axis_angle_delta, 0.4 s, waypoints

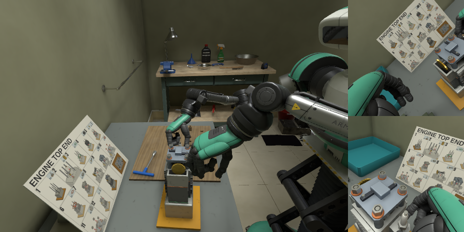R 586 13 202, -16 44 -88, 95 32 -1, 9, tips 16 30 124, 16 65 125, 7 44 72, -10 40 64, -21 40 57. L 508 247 314, -2 0 -100, -99 17 2, 24, tips 15 -28 124, 24 -66 125, 6 -67 125, -10 -40 66, -21 -39 59. Base. Camera 562 617 646, 6 -89 -44, -100 -5 -4

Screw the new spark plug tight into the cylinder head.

right position: 0.0 0.1 0.2; rotation: 0.12 -0.08 0.99 5.5; gripper: 0.6; thumb: -0.1 0.3 0.1; index: -0.1 -0.2 0.1; middle: 0.0 0.0 0.3; ring: 0.0 0.0 0.3; little: 0.1 -0.1 0.3
left position: 0.0 0.1 0.0; gripper: 2.4; thumb: 0.0 0.0 0.0; ring: 0.0 0.0 0.0; little: 0.0 0.0 0.0
base: 0.0 0.0 0.0
